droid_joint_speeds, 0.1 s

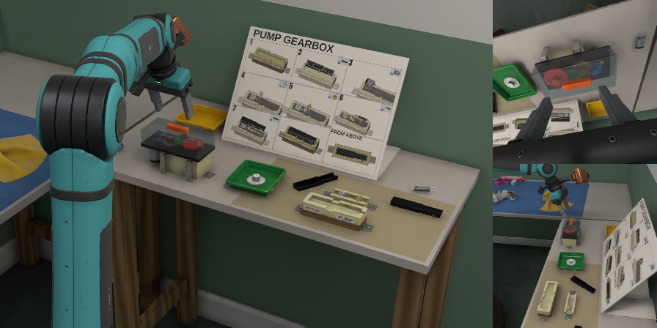R joints -29 7 95 -9 59 25, 720 329 165, 35 4 -93, -12 99 0, 71. Camera -618 -743 986, 73 47 -49, 56 -83 3

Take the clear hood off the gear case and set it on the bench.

[0.02, 0.13, -0.02, 0.00, -0.12, -0.01, 0.35]
